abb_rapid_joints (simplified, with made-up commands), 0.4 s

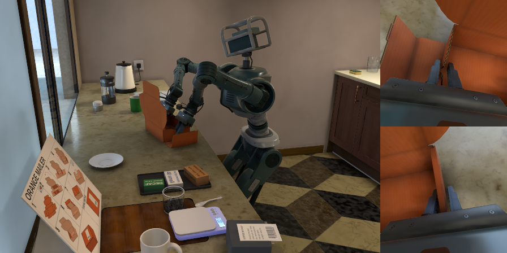R joints 104 43 -116 120 54 -58 72, 493 -130 27, 56 14 -82, 32 -95 6, 22. L joints 120 14 -128 125 -114 71 -48, 426 92 33, 56 18 -81, 30 -95 -1, 18. Torso joints 374. Base. Camera 703 1747 692, -20 -92 -34, -98 21 0
T_ROB_R: MoveAbsJ [103.5,42.6,-116.2,119.8,54.1,-57.5,71.7], v10, fine, tool0;
T_ROB_R: g_MoveTo 21.7;
T_ROB_L: MoveAbsJ [119.7,14.2,-128.2,124.8,-113.8,70.9,-48.4], v10, fine, tool0;
T_ROB_L: g_MoveTo 18.3;
Set_torso [373.7];
Set_base [0.0,0.0,0.0];

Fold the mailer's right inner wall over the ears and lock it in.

T_ROB_R: MoveAbsJ [100.3,41.1,-117.0,117.7,49.3,-56.3,74.9], v40, fine, tool0;
T_ROB_R: g_MoveTo 8.7;
T_ROB_L: MoveAbsJ [125.1,27.6,-120.2,122.1,-90.2,66.1,-71.8], v150, fine, tool0;
T_ROB_L: g_MoveTo 71.8;
Set_torso [372.7];
Set_base [0.0,0.1,0.0];
